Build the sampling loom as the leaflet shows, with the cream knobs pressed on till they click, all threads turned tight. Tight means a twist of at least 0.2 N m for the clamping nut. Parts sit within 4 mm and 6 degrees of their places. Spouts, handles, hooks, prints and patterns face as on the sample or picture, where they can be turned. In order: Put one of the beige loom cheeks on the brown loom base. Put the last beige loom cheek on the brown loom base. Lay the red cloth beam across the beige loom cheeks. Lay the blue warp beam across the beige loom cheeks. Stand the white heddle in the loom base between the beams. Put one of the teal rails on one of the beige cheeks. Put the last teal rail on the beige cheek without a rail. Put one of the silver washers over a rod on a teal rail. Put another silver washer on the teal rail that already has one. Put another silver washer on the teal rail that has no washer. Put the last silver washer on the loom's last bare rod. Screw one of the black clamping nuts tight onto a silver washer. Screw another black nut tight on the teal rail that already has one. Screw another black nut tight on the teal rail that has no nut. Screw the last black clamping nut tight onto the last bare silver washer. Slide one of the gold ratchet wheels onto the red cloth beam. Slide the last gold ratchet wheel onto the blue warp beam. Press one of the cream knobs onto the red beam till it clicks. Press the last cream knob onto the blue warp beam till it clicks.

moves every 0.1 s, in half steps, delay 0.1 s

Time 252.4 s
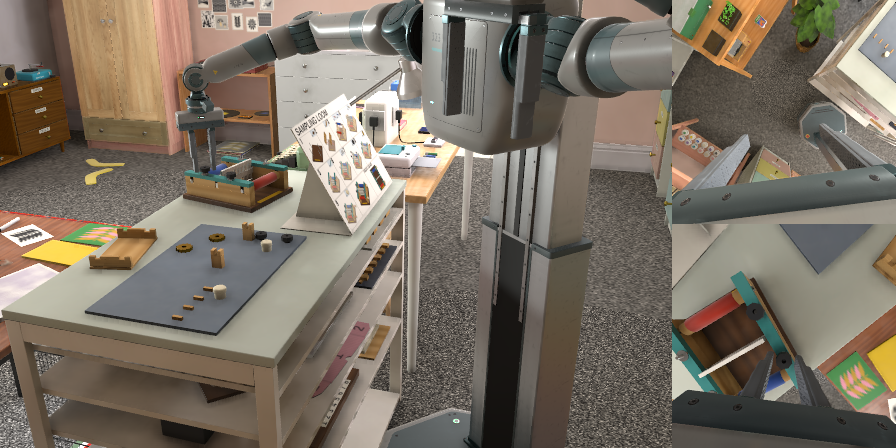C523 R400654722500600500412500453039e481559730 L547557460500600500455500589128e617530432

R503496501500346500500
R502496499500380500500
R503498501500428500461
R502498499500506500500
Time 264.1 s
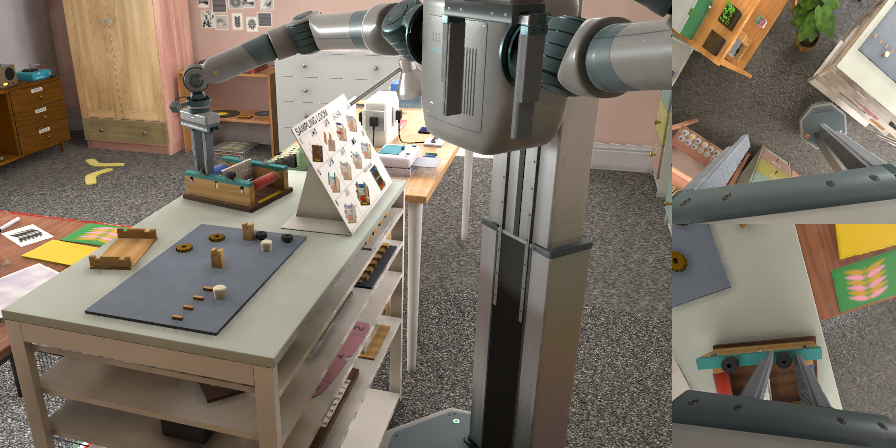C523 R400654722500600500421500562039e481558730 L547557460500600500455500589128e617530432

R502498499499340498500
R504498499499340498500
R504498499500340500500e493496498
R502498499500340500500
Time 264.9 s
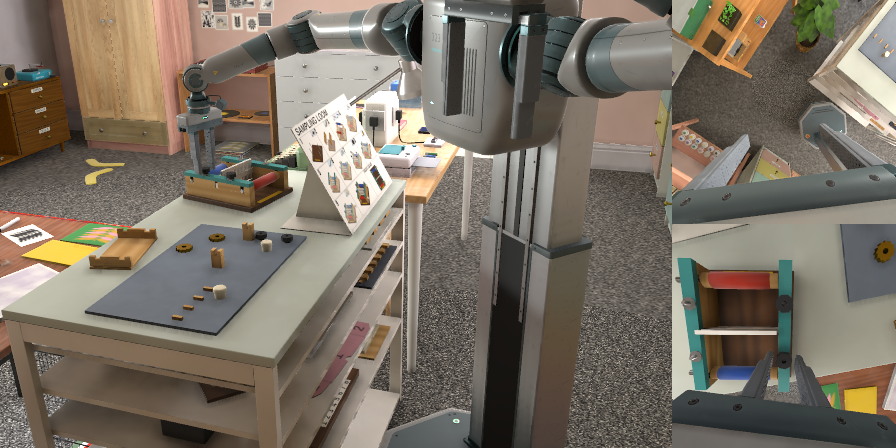C523 R400654722500600500446500416039e480558730 L547557460500600500455500589128e617530432

R502498499500506500500
R502498499500572500500
R502498499500622500500
R502498499500644500500
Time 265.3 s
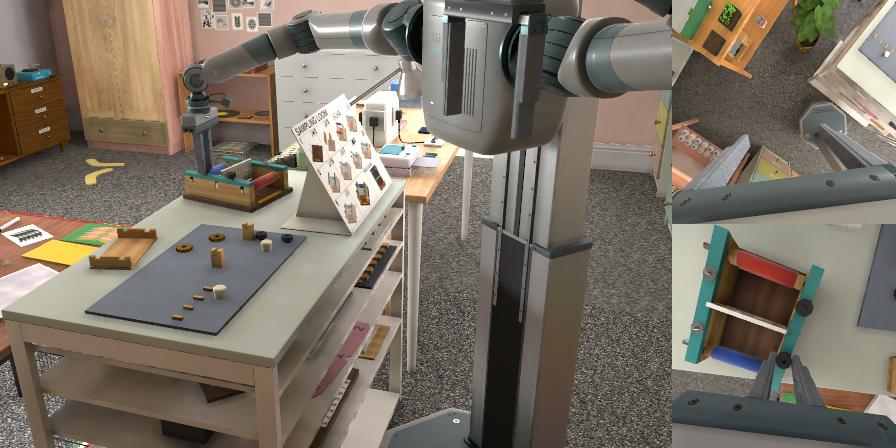C523 R400654722500600500462500408028e480558730 L547557460500600500455500589128e617530432

R503498501500652500500
R503498501500654500500
R503498501500656500500
R503498501500658500500
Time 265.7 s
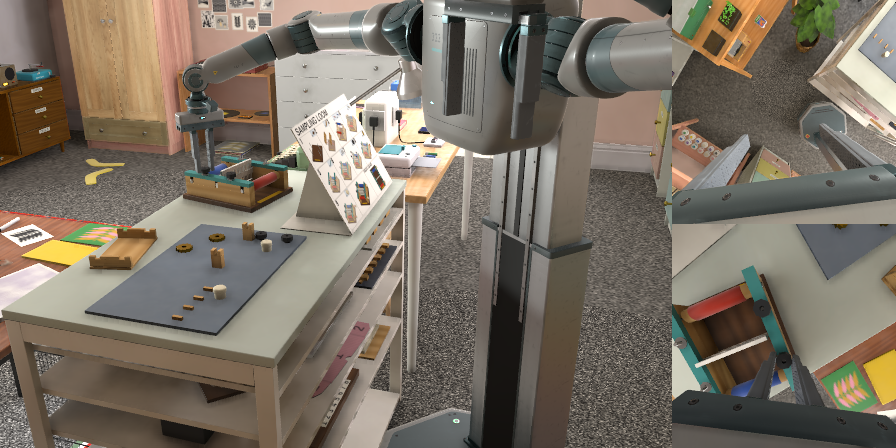C523 R400654722500600500408500460028e480558730 L547557460500600500455500589128e617530432

R502498499500658500500
R502498499500658500500
R502498499500656500500
R502498499500656500500
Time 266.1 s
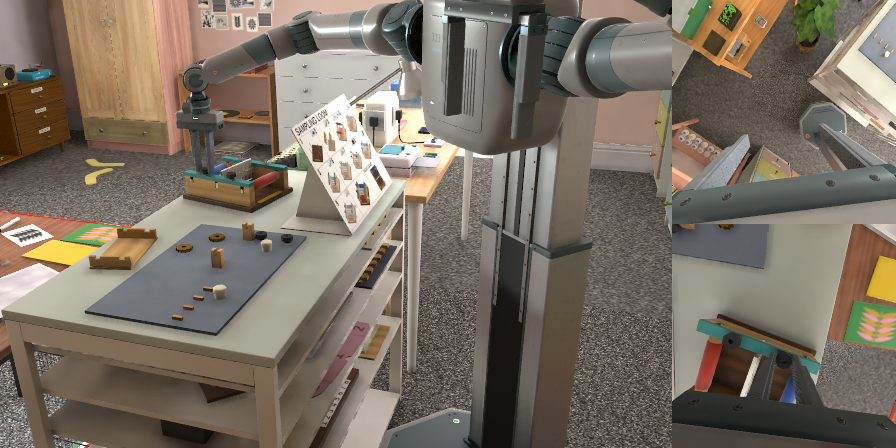C523 R400654722500600500408500540028e480558730 L547557460500600500455500589128e617530432

R503498501500656500500
R503498501502656499500
R503498501502656499500
R503498501502658499500
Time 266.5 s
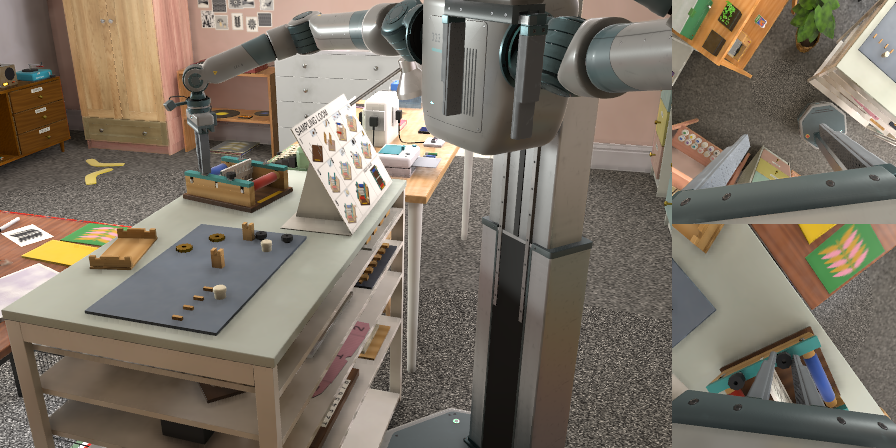C523 R400654722500600500466500594028e481559730 L547557460500600500455500589128e617530432

R504498501502658499500
R504498499502658499500
R504498499502656499500
R504498499502656499500
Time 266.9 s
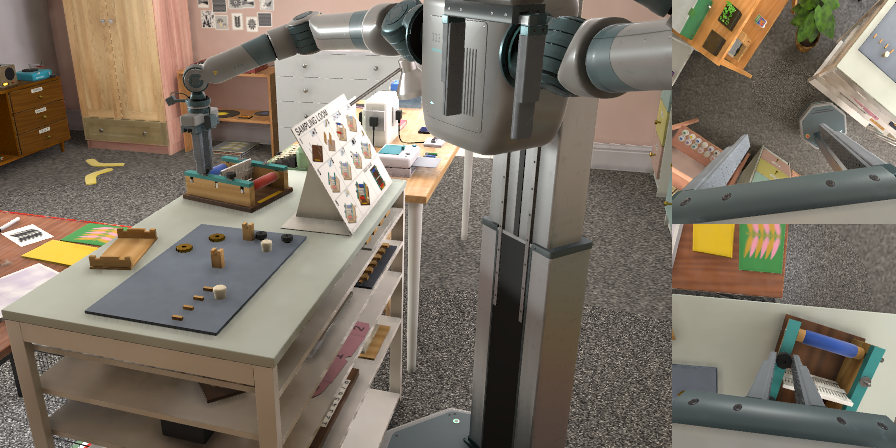C523 R400654722500600500546500589028e481559730 L547557460500600500455500589128e617530432

R504498499502656499500e492496496
R504498499502656499500
R502498499500656500500
R502498499500652500500
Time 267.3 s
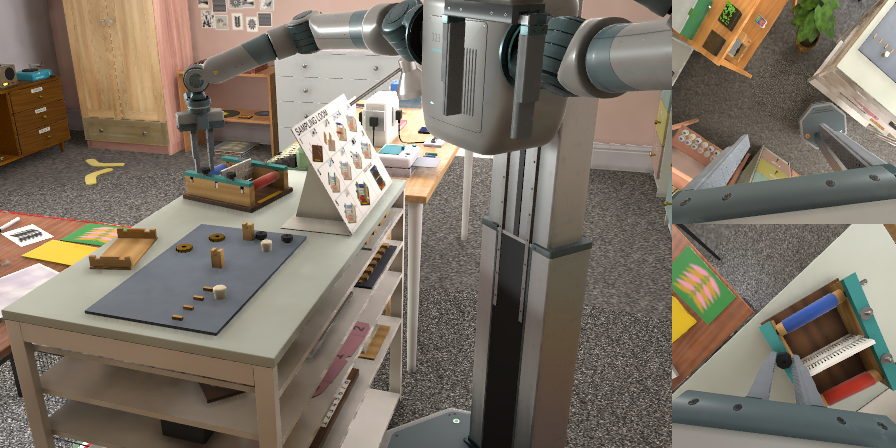C523 R400654722500600500596500527028e481558730 L547557460500600500455500589128e617530432

R502498499500630500500
R502498499500606500500
R502498499500584500500
R502498499500574500500
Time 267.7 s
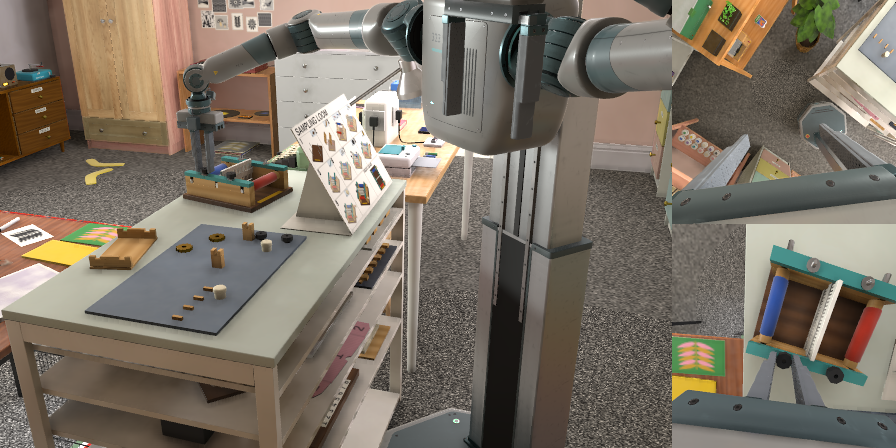C523 R400654722500600500590500457028e480558730 L547557460500600500455500589128e617530432

R502498499500568500500
R502498499500564500500
R502498499500552500500
R502498499500538500500
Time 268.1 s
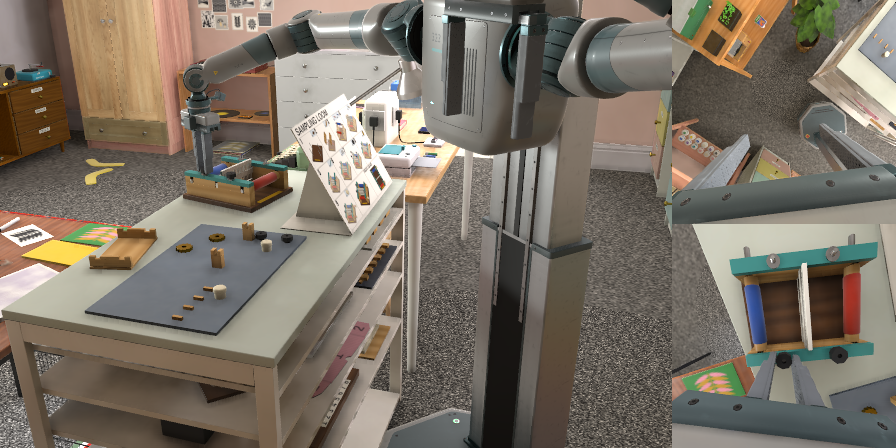C523 R400655722500600500568500427028e480558730 L547557460500600500455500589128e617530432

R502498499500524500500
hold
hold
hold
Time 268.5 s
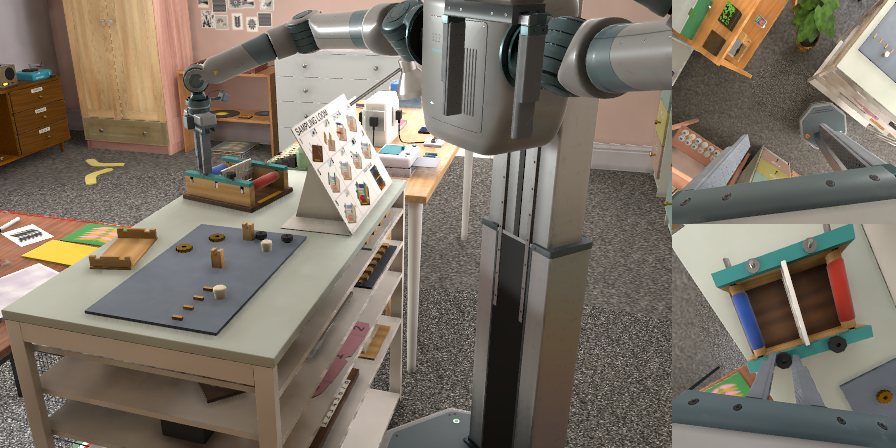C523 R400655722500600500554500416028e480558730 L547557460500600500455500589128e617530432

hold
R502498499500456500511
R502498499500414500500
R503498501500378500500
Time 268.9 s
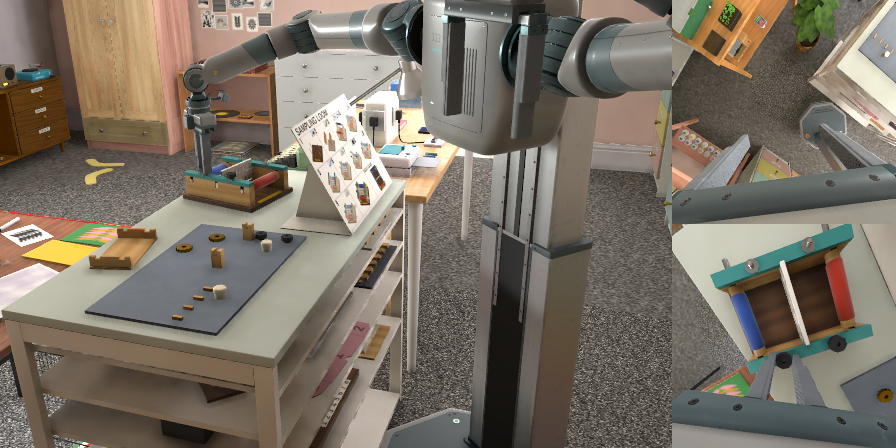C523 R400655722500600500556500417039e480558730 L547557460500600500455500589128e617530432

R504498501500362500500
R504496501500356500500
R504496499500354500500
R502496499500354500500
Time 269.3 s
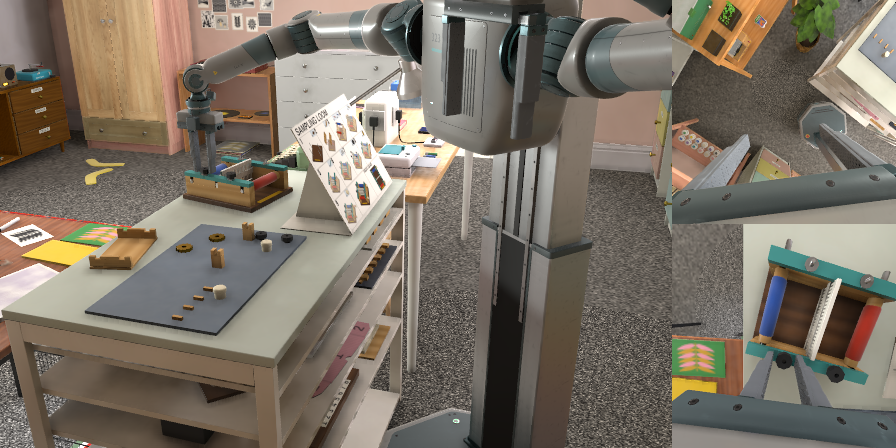C523 R400655722500600500595500470039e481558730 L547557460500600500455500589128e617530432

R502498499500354500500
R502498499500354500500
R503498501500354500500
R503498501500354500500
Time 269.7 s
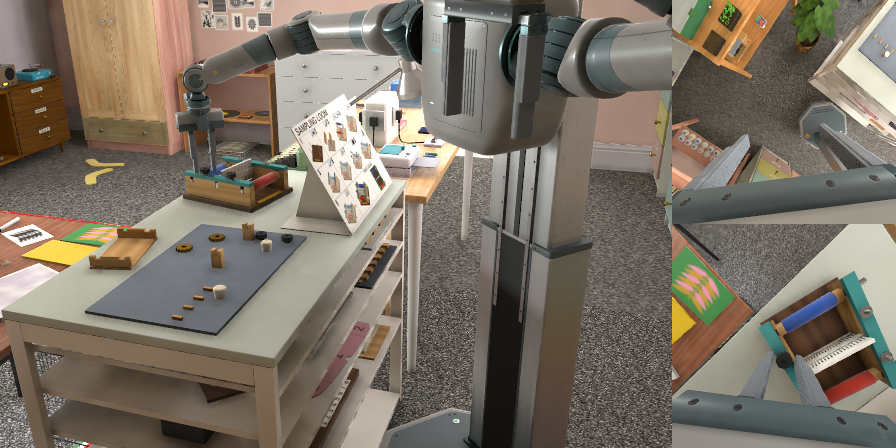C523 R400655722500600500590500544039e480558730 L547557460500600500455500589128e617530432

R502496499500360500500
R502496499500390500500
R502496499500430500461
R502498499500482500500
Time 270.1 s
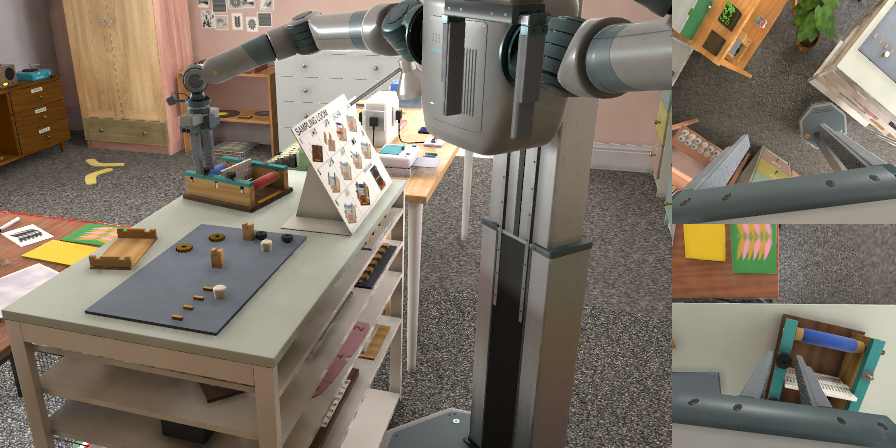C523 R400655722500600500538500593039e480559729 L547557460500600500455500589128e617530432

R502498499500524500500
R502498499500554500500
R502498499501568502500
R502498499501572502500
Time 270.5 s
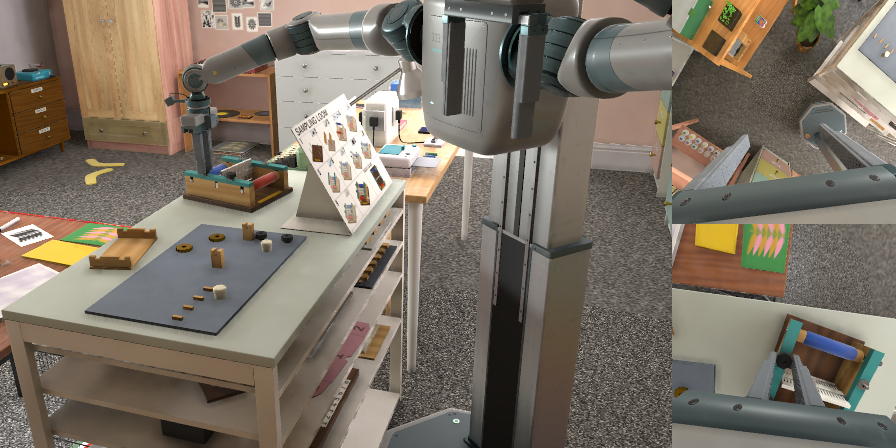C523 R400654722500600500537500593028e480559729 L547557460500600500455500589128e617530432

R503498501501572502500
R503498501501572502500
R502498499501572502500
R502498499501560502500
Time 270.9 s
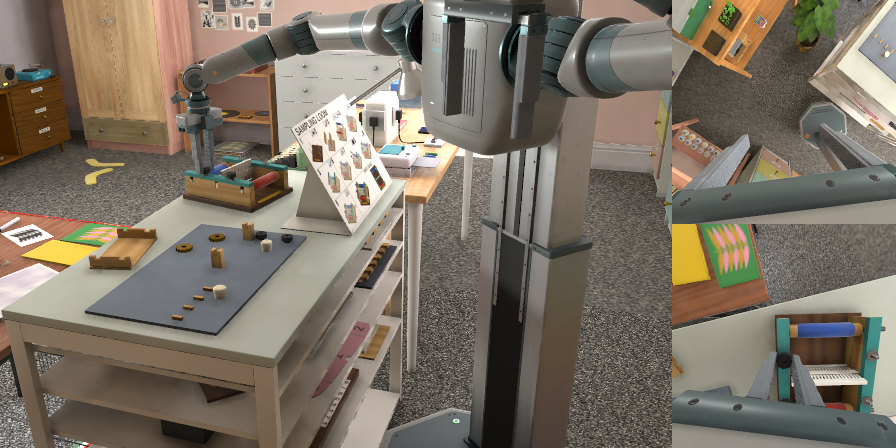C523 R400654722500600500568500573028e480559729 L547557460500600500455500589128e617530432

R502498499500482500500
hold
R502498499500458500500
hold
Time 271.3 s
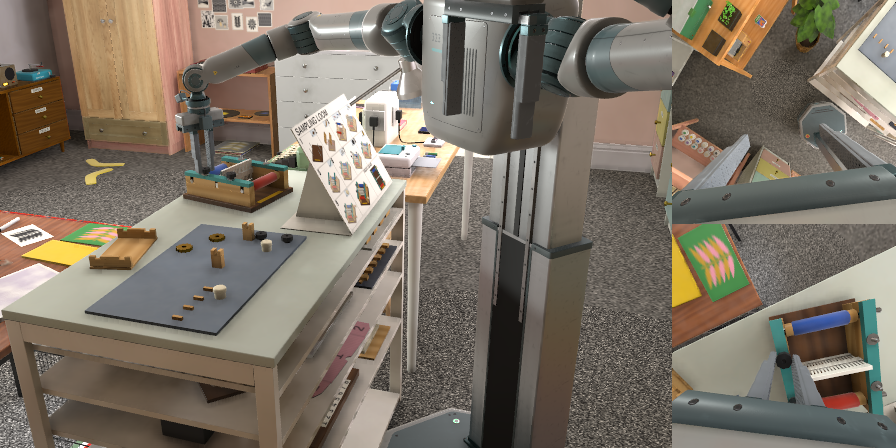C523 R400654722500600500575500566028e480559730 L547557460500600500455500589128e617530432

hold
R502498499500510500500
R502498499500526500500
R502498499500528500500
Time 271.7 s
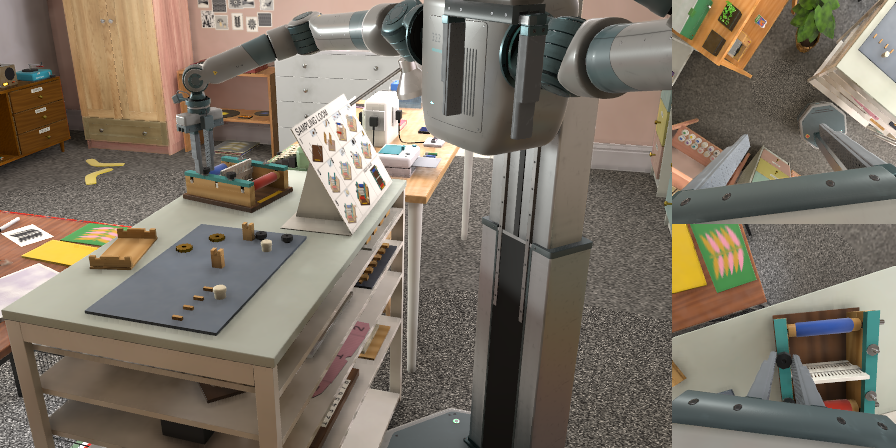C523 R400654722500600500570500572028e480559729 L547557460500600500455500589128e617530432

hold
hold
hold
hold
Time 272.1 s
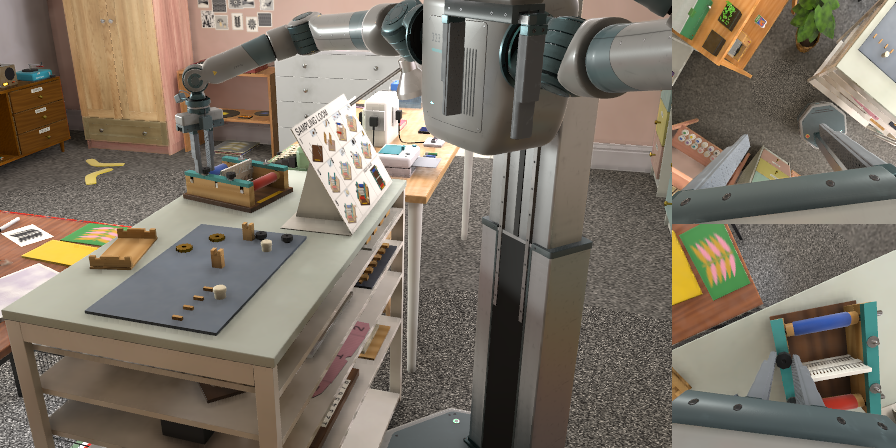C523 R400654722501600500577500564028e480559729 L547557460500600500455500589128e617530432

hold
R504498499500518500500
R504498499500530500500
R504498499500532500500
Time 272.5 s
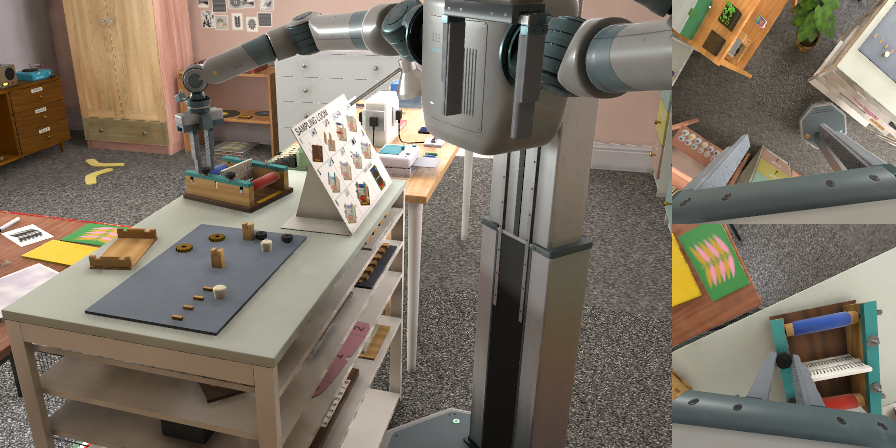C523 R400655722500600500578500563028e480559729 L547557460500600500455500589128e617530432

hold
hold
hold
hold
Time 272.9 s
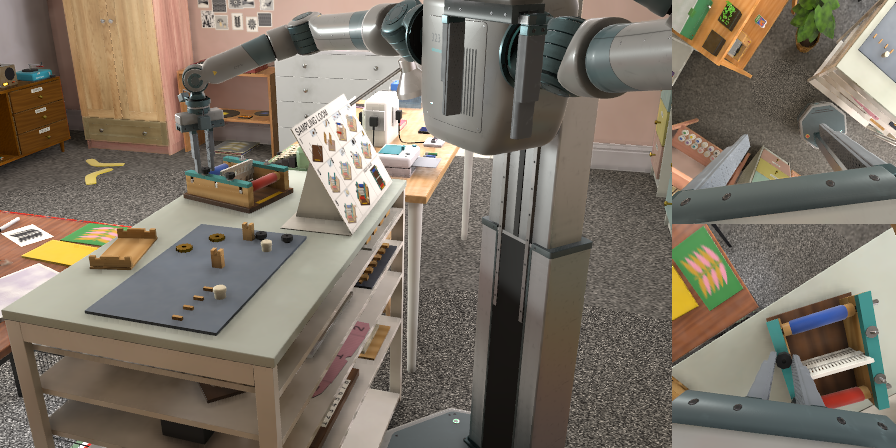C523 R400655722501600500585500553028e480559729 L547557460500600500455500589128e617530432

hold
R501496497500516500500
R501496497500526500500
R501496497500526500500
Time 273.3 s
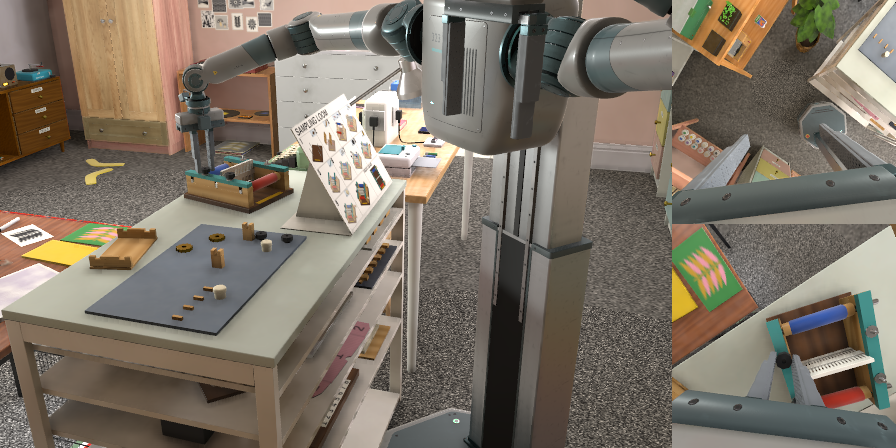C523 R400655722500600500586500551028e481559730 L547557460500600500455500589128e617530432

hold
hold
hold
hold
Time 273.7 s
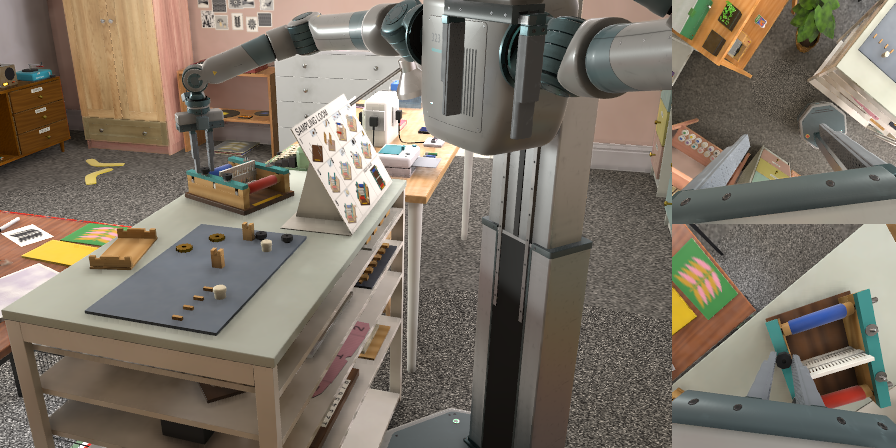C523 R400655722501600500591500542028e480559729 L547557460500600500455500589128e617530432

hold
R502496499500518500500
R502496499500534500500
R504496499500534500500
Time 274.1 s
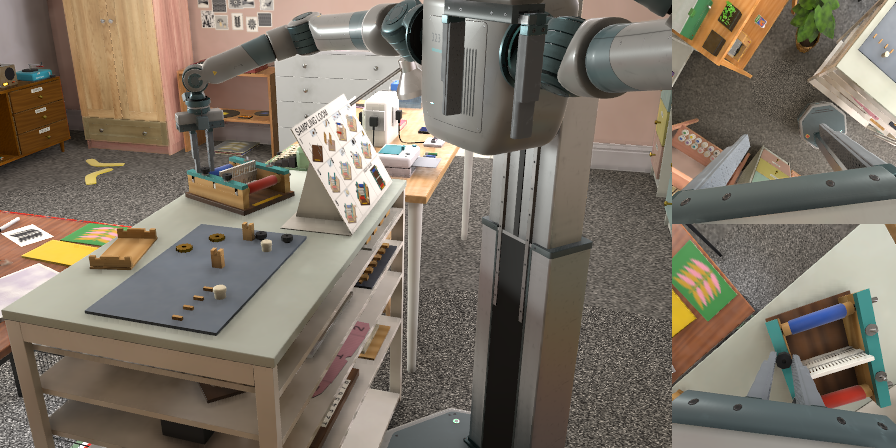C523 R400655722501600500592500539028e480559729 L547557460500600500455500589128e617530432

hold
hold
hold
hold
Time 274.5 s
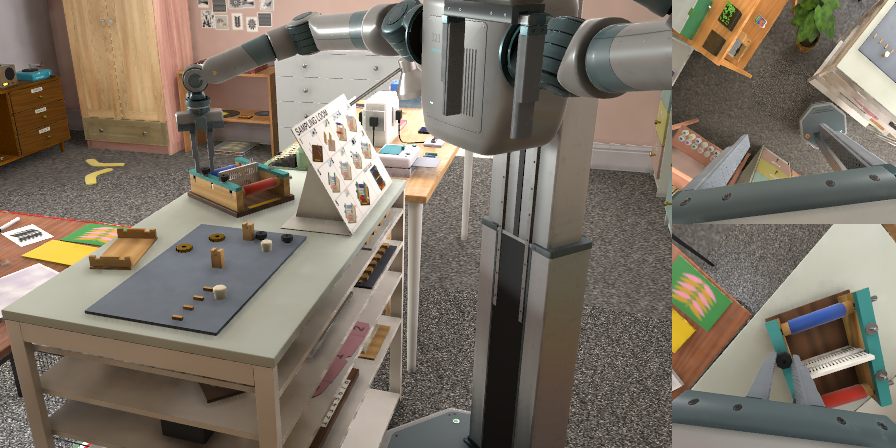C523 R400655722501600500596500527028e481559730 L547557460500600500455500589128e617530432

hold
R502496499500514500500
R502496499500526500500
R502496499500526500500
hold
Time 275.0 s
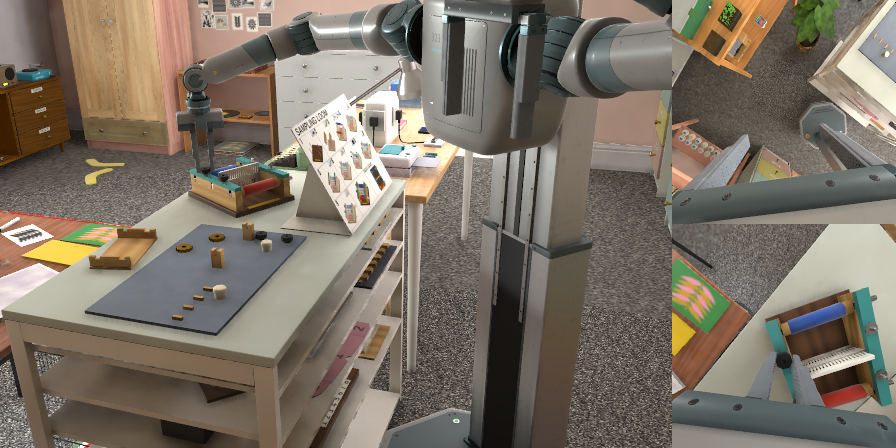C523 R400655722501600500597499523028e481559730 L547557460500600500455500589128e617530432

hold
hold
hold
R501496497500502500511
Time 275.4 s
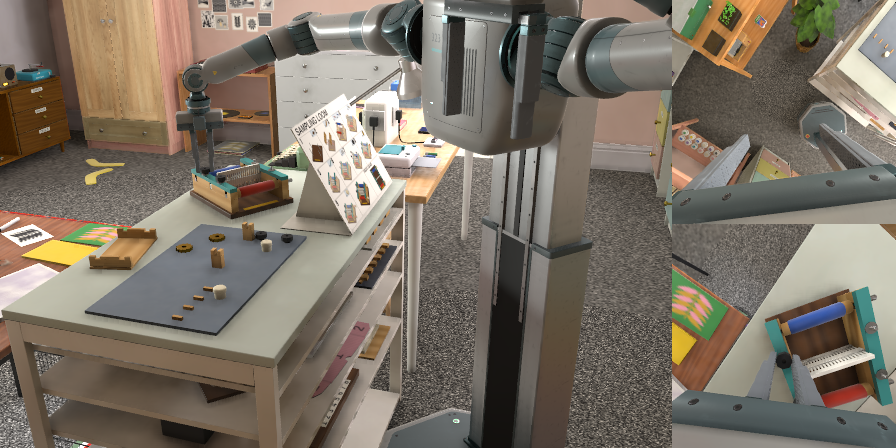C523 R400655722501600499599499516028e481559730 L547557460500600500455500589128e617530432

hold
R504498499
hold
hold
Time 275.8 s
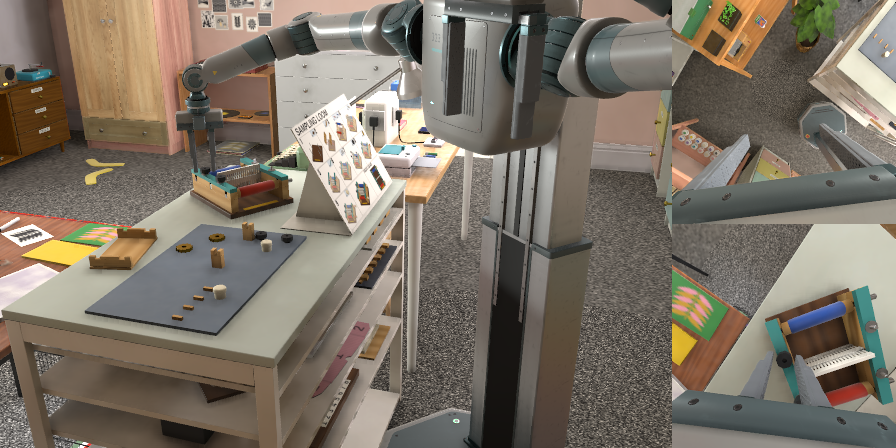C523 R400654722501600499599499515039e480559729 L547557460500600500455500589128e617530432

hold
R507496495501488502507
R509496490501474502500
R512494487501460502500
R516494484500452500500
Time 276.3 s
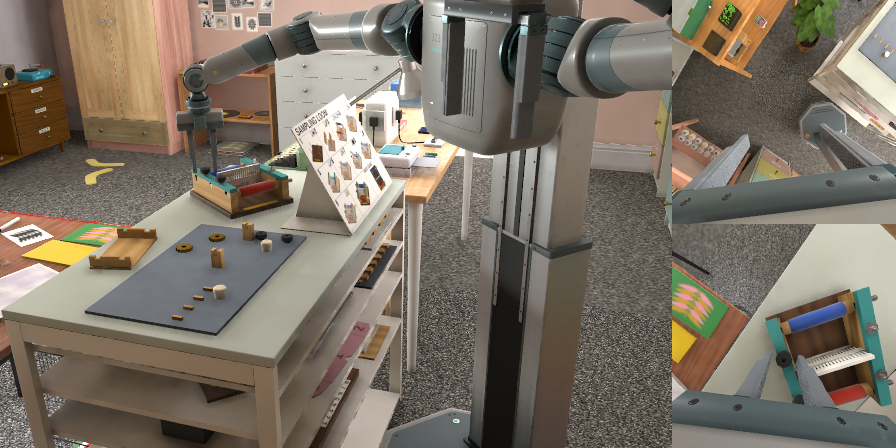C523 R401654722500600500598500520046e481558730 L547557460500600500455500589128e617530432

R517494481500448500500
R517494481500446500500
R515496482500448500500
R514500485500450500500
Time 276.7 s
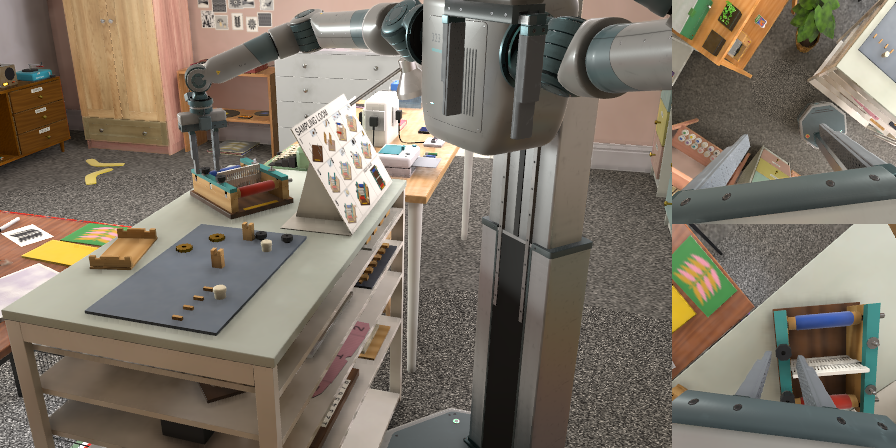C523 R403654719500600500590500544046e482557731 L547557460500600500455500589128e617530432

R511510488500464500500
R509522490500478500500
R507528495
R505528496
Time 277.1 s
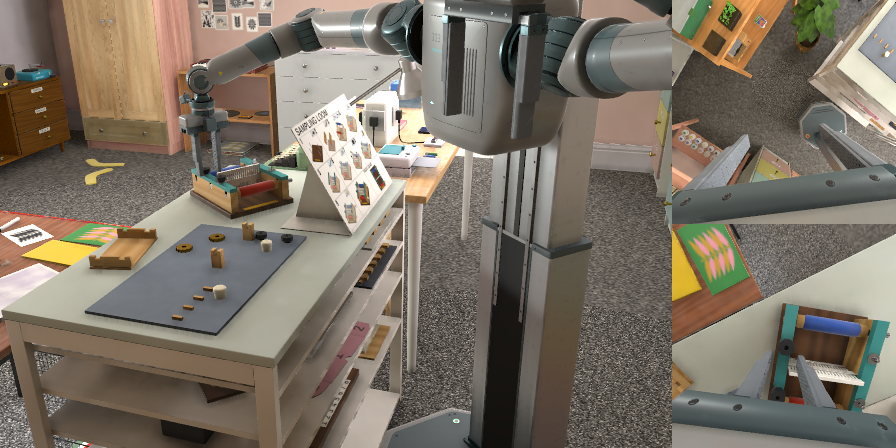C523 R404655717500600500578500563046e483557731 L547557460500600500455500589128e617530432

R504520501
hold
hold
R502498499500500500460
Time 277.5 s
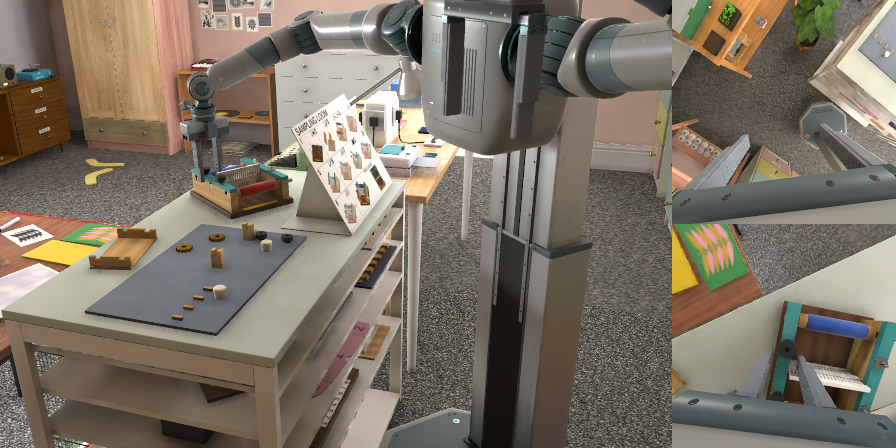C523 R405659717500600500577500564046e482558731 L547557460500600500455500589128e617530432

R502498499500500500460
R502496499500500500463
hold
hold
